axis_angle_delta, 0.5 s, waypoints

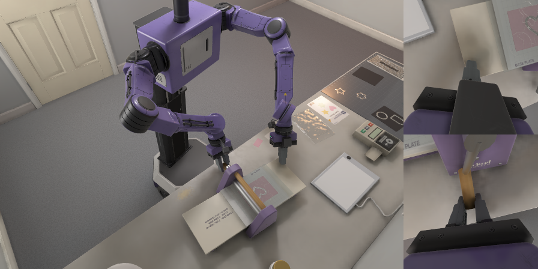R 448 -213 890, 42 -12 -90, -31 -95 -1, 22. L 628 -58 933, 39 -35 -85, -68 -74 -1, 0. Camera 756 -725 1832, -41 48 -78, 77 64 0

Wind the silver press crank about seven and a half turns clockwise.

right position: 2.2 5.5 9.5; rotation: -0.50 0.86 0.06 1.1; gripper: 1.3
left position: 0.1 0.1 -2.3; rotation: 0.39 0.92 -0.04 1.6
